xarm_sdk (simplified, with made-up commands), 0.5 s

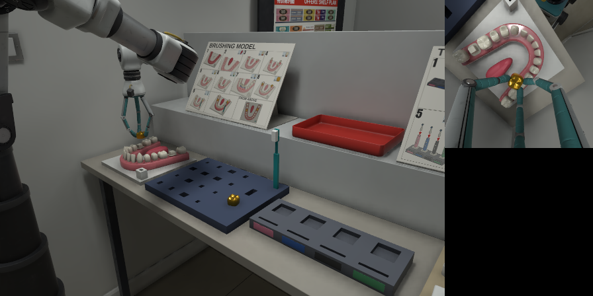R 557 -17 88, -1 0 -100, 6 100 0, 24, tips 0 -28 200, 11 9 202, -10 9 202. Base. Camera -445 -721 466, 88 32 -36, 33 -94 -3
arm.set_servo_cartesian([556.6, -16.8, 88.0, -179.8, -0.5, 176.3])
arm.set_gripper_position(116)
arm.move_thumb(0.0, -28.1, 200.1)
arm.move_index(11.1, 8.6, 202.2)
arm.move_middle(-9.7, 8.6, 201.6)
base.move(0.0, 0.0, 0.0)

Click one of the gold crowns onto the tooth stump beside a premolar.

arm.set_servo_cartesian([576.0, 12.6, 58.0, -179.7, 0.0, 167.7])
arm.set_gripper_position(43)
arm.move_thumb(0.0, -17.1, 197.5)
arm.move_index(5.9, 2.0, 199.9)
arm.move_middle(-4.9, 1.6, 199.4)
base.move(0.0, 0.1, 0.0)
